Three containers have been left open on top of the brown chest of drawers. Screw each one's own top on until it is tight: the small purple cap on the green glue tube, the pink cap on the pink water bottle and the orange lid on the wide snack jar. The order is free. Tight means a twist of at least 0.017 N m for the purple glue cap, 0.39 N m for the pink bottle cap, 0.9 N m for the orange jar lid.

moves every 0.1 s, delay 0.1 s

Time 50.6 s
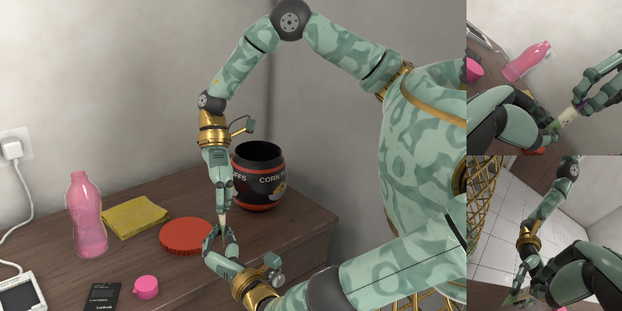C527 R497617421501600500503500400000t513532603i518539604m503546605e527533439 L495631420504482598600495495003t512469605i518453605m503454605e534599346

R501500498500536501500 L502499498500496500500
R501500499500535500500 L502499498500497500500
R501499499500529500500e510497520 L502499499500497500500
R501499499500521500500
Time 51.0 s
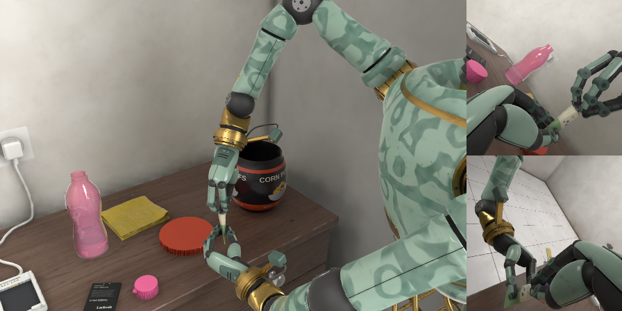C527 R497617421500600500451500413000t513532604i517539604m503546605e533528446 L496631420499483598600495501003t512469605i518453605m503454605e534600345

R500500499500517500500 L501499499500498500500
R502502497500515500500t501507498i500497499e512527548
R504502497500517499500 L501500499500498500500
R502500502501526500500m500496498 L502499500500497501500t503490497
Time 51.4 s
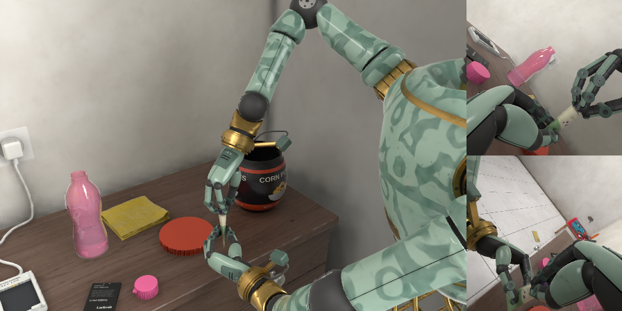C527 R497618419501600499430500428000t513532604i517540604m503546605e538532461 L496631420496483598600495503003t512469605i518453605m503453605e535600345

R500499502502533500500 L502499499500496501500
R498499500501537501500t500506498 L502499498501496500500
R499500498500537501500t500507498 L501499498501496500500
R500499498500537501500t500508497i499496498m501496498 L501499499500496500500
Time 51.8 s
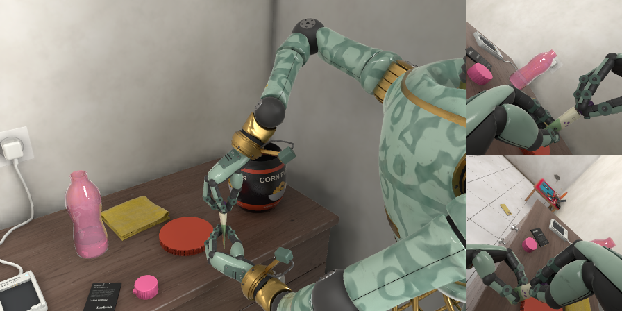C527 R497618420501600500404501471000t513532604i518540604m503546605e541548473 L496631420490482598599495509003t512469605i518454605m503453605e536601345

R500499500500538500500t501509497i499495498 L502499499500496500500
R500500500500537500500m501495498 L502499499500495500500
R500500500500537500500t501509497m500495498 L502499499500496500500
R501500500500537500500 L502500499500496500500
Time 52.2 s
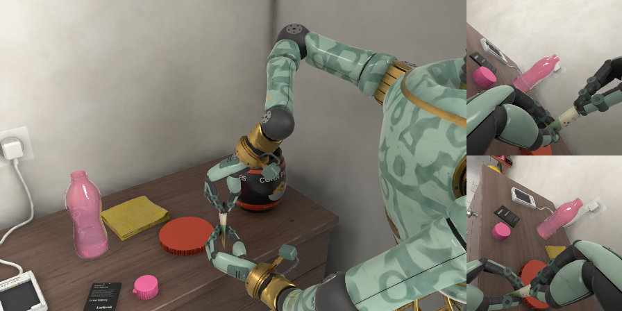C527 R496617420500600499403500526000t513532604i517539604m504546605e532549464 L496631420483483597599495516003t512469605i518454605m503453605e537602346

R501500499500537500500 L502499499500496500500
R501500499500537500500t501510497 L501499499500496500500e505505501
R501500500500537500500 L501500499500496500500e505505502
R500500500501537500500 L502500499500496500500
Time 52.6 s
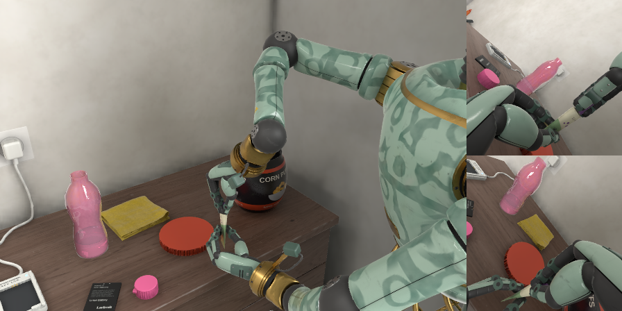C527 R496618420500600499433501574000t513532604i517539604m503546605e525550453 L496631420477483596597495522003t512469605i518454605m503453605e538603346

R500500500501536500500 L502499500500496500500
R501500500500536500500 L502499500501496500500
R501500500500536500500e496495479 L502499499501496500500
R501500500500536500500e497488474 L501499499500496500500
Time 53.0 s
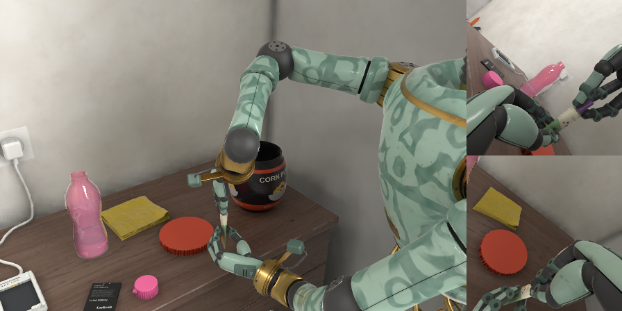C527 R496618421501600500483500599000t512532604i517539604m503546605e521553444 L496631420471482594596495528003t512469605i518454605m503453605e540604347

R501499500500536501500e498489474 L501499499500497500500
R501500500500537500500e499494476 L502499499500497501500
R501500500500536500500e499498478 L502499500500496500500
R501499500500533500500e500501483 L501499500500497500500
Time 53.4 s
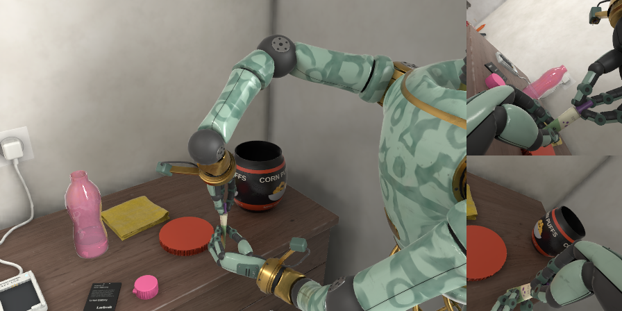C527 R495618421500600500538500592000t511532604i517537604m503547606e521548433 L496631420466483593594495533003t512469605i518454605m503453605e541605348

R502500500500529500500e500502484 L501499499500497500500
R503500499500524500500t504506498i500499499e500502485
R502500499500519500500e501503487 L502499499500498500500
R502500499500513500500t504505499i500499500m500495498
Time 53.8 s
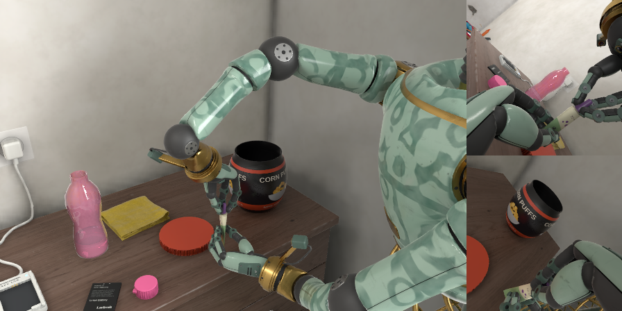C527 R496618421500600500572500569000t510531604i517538604m503547606e521547426 L496631420463483591593495537003t512469605i518453605m503453605e542606349

R502499499500508500500t504505499i500500501e500504495 L501499500
R502500500t504506499i500499500
Rt503505499
hold
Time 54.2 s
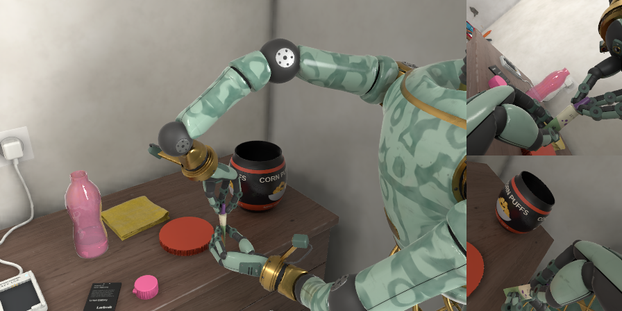C527 R495618421500600500579500561000t512531604i517538604m503547606e521547424 L496631420462483591593495538003t513469605i518453605m503453605e542606350

Rt502506499
Rt502506498
hold
R502497500t501503499m500498499
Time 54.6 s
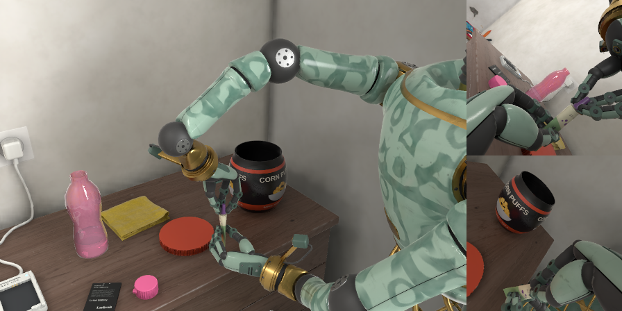C527 R496618421500600500579500561000t512531604i517538604m503547606e521547424 L496631420462483591593495538003t513469605i518453605m503453605e542606350

R502492500t500499500m500501500e502496496
R502489499t500498500i500502501m500502500e503494495 L501499499500499500500
R502488499t500497500i500503501m500503500e502495496
R502491499500498500500t500496500i500506501m500504500e502496496
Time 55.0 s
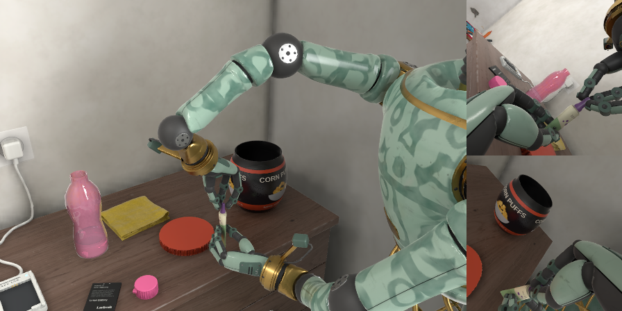C527 R496614421500600500579500561001t511529605i517538604m503548606e522545423 L496631420461483591592495538003t513469605i518453605m503453605e542606350

R501496500500495500500t501489500i500518501m500511500e502498495 L501500499
R501499499500491500500t501492500i500519501e502498493 L501500499500501500500
R501500499500485500500i500514500
R502500499500479501500i500508500m501502500 L501499499500501501500
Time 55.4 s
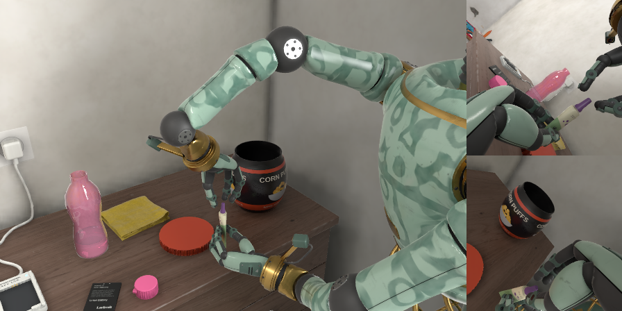C527 R495613421500600500572500569022t512521605i517554606m503558606e523542421 L496631420462483591593495538003t513469605i518453605m503453605e542606350

R502499499500475501500
R502499499500469500500 L501499499500502500500
R501500499501464500500e508486497 L500499499
R501500499501462500500 L500499499501502500500
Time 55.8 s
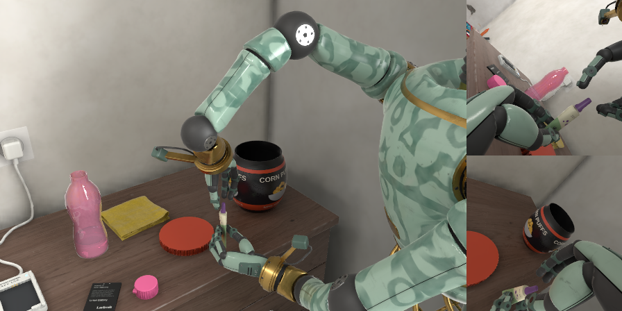C527 R496613421500600500536500593026t512520604i517558606m504559606e526536418 L496631420464483592593495536003t513469605i518453605m503453605e542606349

R501499499500462500500e509485502 L501500499501502500500
R501499499500462500500 L501500499500502500500
R502500499500461500500
R502500499500461500500e510486504 L500499499500502500500
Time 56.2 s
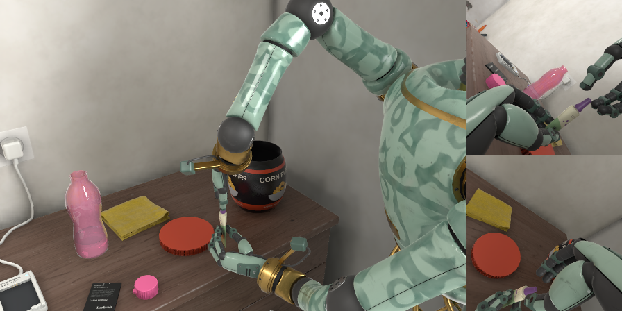C527 R495613420500600500478500598026t512520604i517559606m504559606e531528418 L496631420467482593594495533003t513469605i518453605m503453605e541605348

R501499499500462500500 L500499499500502500500
R501500499500462500500 L500500500500502500500
R501500500500462500500e507491508 L501500499500502500500t501491497
R502500500500461500500 L501499499500502500500
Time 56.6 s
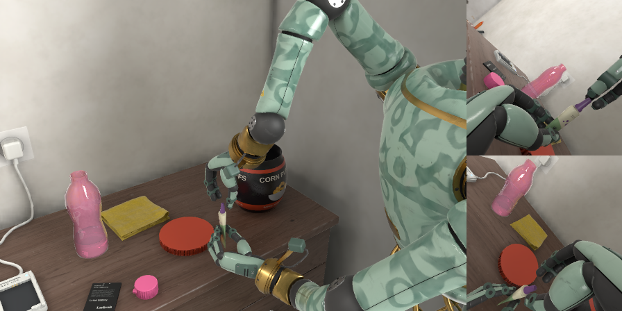C527 R496613420500600500422500563026t512520604i517559606m504559606e537521420 L496631420470482594595495530003t513469605i518453605m503453605e540605348

R502500499500461500500 L501499500500502500500
R502500499500461500500e496501545 L501500500500503500500
R501500500500461500500e497507557 L500500499
R501500500500461501500e501513559 L500499499500502500500
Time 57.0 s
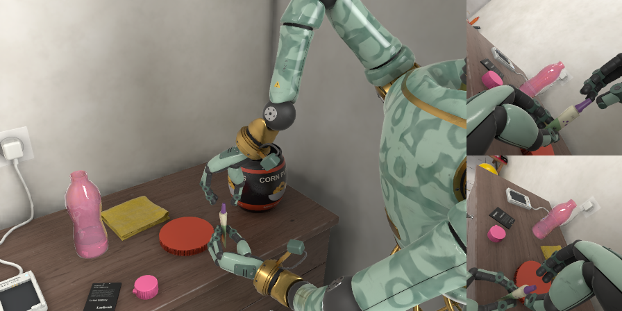C527 R496613420501600500401501516026t512520604i517559606m504559606e537519432 L496631420473483595596495527003t512469605i518453605m503453605e539604347

R501499500500461501500e506516555 L501499499500502501500
R501499500500461500500e508517545 L501499499500502501500
R501500500500461500500 L501499499500502500500
R501500499500461501500 L500500498500503500500
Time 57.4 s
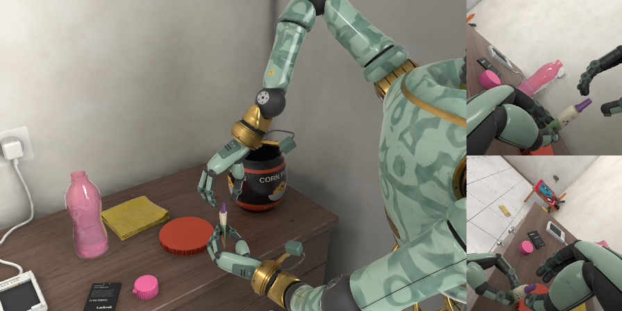C527 R497613421501600500410501457026t512520604i517559606m504559606e539525455 L496631420476483595597496524003t512469605i518453605m503453605e539604347

R502500499500462500500e497506503 L500500498
R502500500500462500500e491502490 L500499499500502500500
R501499499500461501500 L501499499500502500500
R501499499500460501500e481503473 L501499499501502500500
